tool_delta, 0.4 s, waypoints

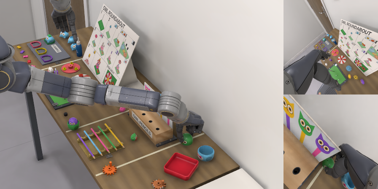R 153 1069 1276, 0 100 0, 72 0 70, 20, tips 15 22 124, 14 72 125, 7 44 69, -10 40 61, -21 40 54. L -266 812 1572, 17 98 -8, 31 -13 -94, 96, tips 15 12 123, 21 -106 124, 4 -106 125, -13 -107 122, -28 -104 102. Camera 1093, 0 57 82, 100 1 0

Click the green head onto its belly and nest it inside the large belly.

R495481456500500498485t502523494i503478494m500500496r500501496l500500498 L500500500500500500500
